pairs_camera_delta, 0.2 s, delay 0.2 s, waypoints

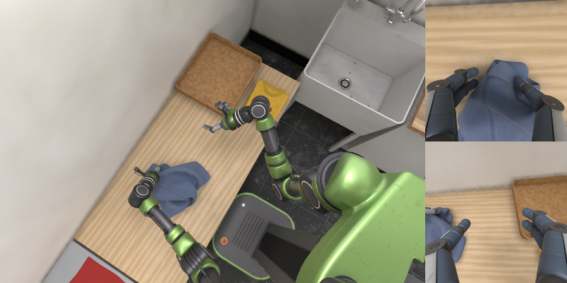R 1 -107 1164, -61 -19 77, 51 -84 20, 90, tips 0 -54 146, 12 53 147, -12 53 147. L -307 168 1329, -26 0 97, 65 -74 17, 60, tips 0 39 145, 12 -38 146, -12 -38 146. Base. Camera 1373, 0 -24 -97

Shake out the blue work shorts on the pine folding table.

R: position x=-1 y=+0 z=+0 grip=-1 thumb thumb_x=+0 thumb_y=+0 thumb_z=-1 index index_x=+0 index_y=+1 index_z=+0 middle middle_x=+0 middle_y=+1 middle_z=+0 | L: position x=+0 y=+0 z=+0 grip=-20 thumb thumb_x=+0 thumb_y=-11 thumb_z=+0 index index_x=+0 index_y=+11 index_z=+0 middle middle_x=+0 middle_y=+10 middle_z=+0 | base forward=+0 left=-1 turn_left=+0.0
